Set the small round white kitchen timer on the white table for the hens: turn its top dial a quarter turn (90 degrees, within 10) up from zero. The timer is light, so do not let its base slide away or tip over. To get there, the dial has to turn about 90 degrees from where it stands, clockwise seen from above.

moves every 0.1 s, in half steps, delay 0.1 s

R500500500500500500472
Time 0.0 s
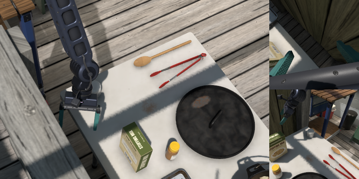C561 R484867415493582443400493502110e440717502

R501502510501496499500
R504506524502490496500
R506510547502480493500
R508514570502470493500
R507516579502464493500
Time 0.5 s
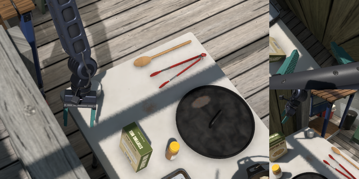C561 R485869420500582443400496494082e441716508

R507516579502464496500
R507516574500466497500
R504514571499470499500
R504514574500468500500
R504514579499466501500e538598702
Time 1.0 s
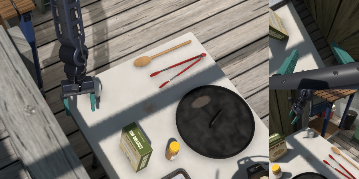C561 R486872437516582445405498469082e449725539

R505514584499462501500e525596686
R505518595497456500500e513600681
R503524610497448500500e503616688
R501532626496442498500
R497540636496436496500
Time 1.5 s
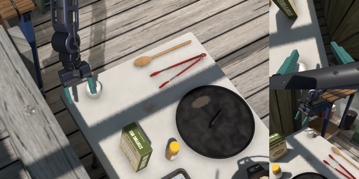C561 R486877457532582452420497440082e452745576

R494544633496434493500
R492546621497440489500
R491542600497448489500
R490536579497460489500
R492528555497472491500
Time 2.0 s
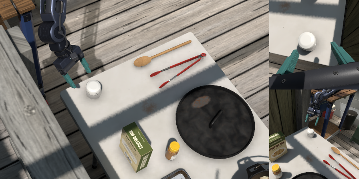C561 R484886479552578466446499416082e447771603

R494518534
R495508515500492497500
hold
hold
hold
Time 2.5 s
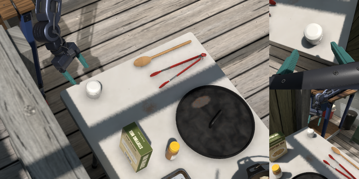C561 R483887482555577469451500413082e446777607

R512508492e507514493
R524516482
R543528470
R555534462
R557536462
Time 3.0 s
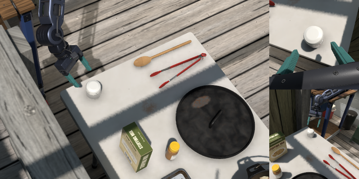C561 R489891478555577469451500413082e449780603

R555534467
R543528473
R534522481
R523512486
hold
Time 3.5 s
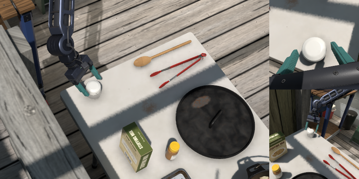C561 R497896473555577469450500413082e453784597

R506502497
R501500499500500500460
R500500500500500500460
R500500500500500500460
hold
R500500500500500500460
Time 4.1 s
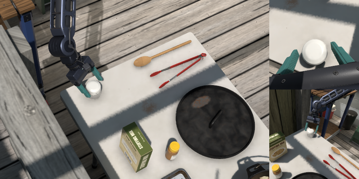C561 R498896472555577469451500413065e454784596

R500500500500500500460
R500500500500500500490
R500500500500500500490
R500500500500500500490
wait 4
R500506500
R500514500
R500514500500508500500e498514507
R499516499500518500500e496502510
R499516499500530500500
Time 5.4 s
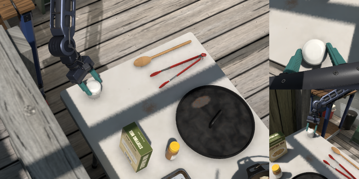C561 R498896472554577465446500416061e453785597

R497516497501542501500
R497514497501548501500
R497514497503552503500
R497514497503554503500
R496514498503554500500
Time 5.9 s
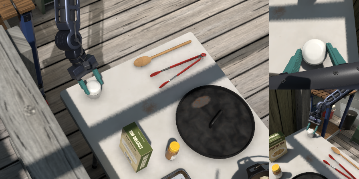C561 R497897472541577451424499435061e452774597

R497512500503554500500
R497512500503554500500
R497512500503554500500
R497512500504554499500
R497512500504554499500
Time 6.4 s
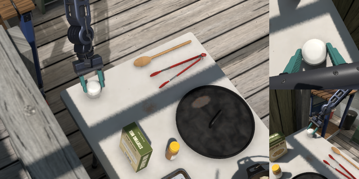C561 R497897471521576439406499467061e453759586

R497512500504554499500
R497512500504554499500
R497512500503554497500
R497512500503554497500
R499512501501554499500
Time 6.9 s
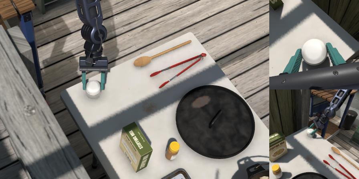C561 R496897471495577436400499506061e456751570

R499512501501554499500
R499512501501554499500
R499512501503554497500
R499512501501552499500e518516452
R499512501501544499500
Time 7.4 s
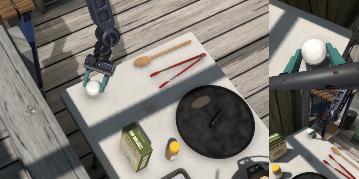C561 R495897472475577441408499538061e459750559

R499512501500536497500
R500512500500524497500
hold
hold
hold
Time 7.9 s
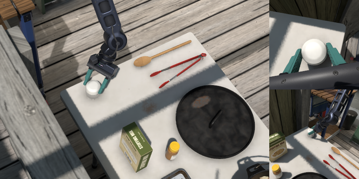C561 R495897472465577446415499553061e461752556

hold
R500504500
R500496500501500499515
hold
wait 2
R500496500
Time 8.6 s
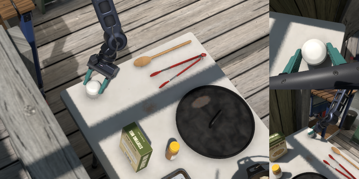C561 R495897472466577446415500553076e461751555

hold
R500496500500500500506
R504488507
R510476516
R519458529
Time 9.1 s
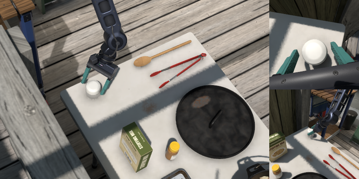C561 R495896472466577446415500553082e460750555

R526442539
R530432546
R530428546500500500528e472454529
R526438542e475462526
R522450534
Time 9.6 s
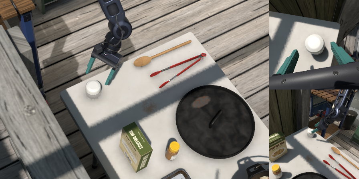C561 R501883481466577446415500553082e455742560

R512468522500500500500
R507482510
hold
hold
hold
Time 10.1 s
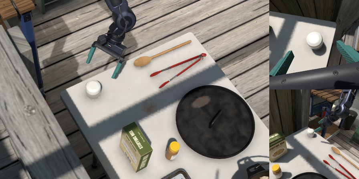C561 R503879483466577446415500553110e454739561

hold
hold
hold
hold
hold
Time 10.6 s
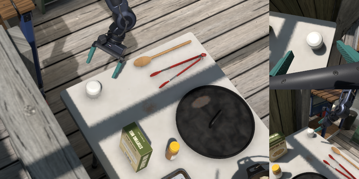C561 R503879483466577446415500553110e454739561

hold
hold
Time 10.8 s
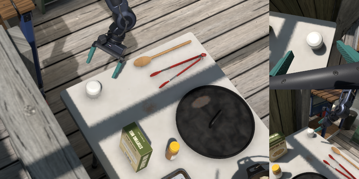C561 R503879483466577446415500553110e454739561

hold
hold
hold
hold
hold
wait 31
done
